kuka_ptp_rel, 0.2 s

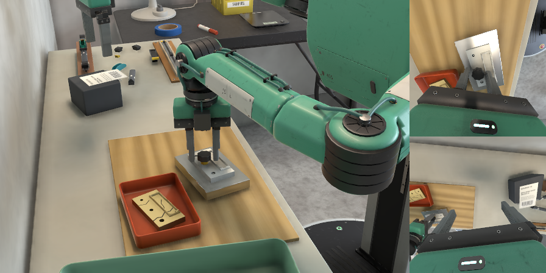R joints 112 45 -98 88 -75 98 -137, 631 -288 247, 0 0 -100, 0 -100 0, 110. L joints 81 18 -82 102 83 -97 145, 520 -5 67, 0 1 -100, -88 47 0, 38. Torso joints 511. Camera 940 818 604, -40 -78 -47, -88 47 -3

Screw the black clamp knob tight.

L: PTP_REL {A1 0.01, A2 0.00, A3 -0.01, A4 -0.06, A5 0.04, A6 -0.03, A7 -0.18}
L: GRIP(18.9)
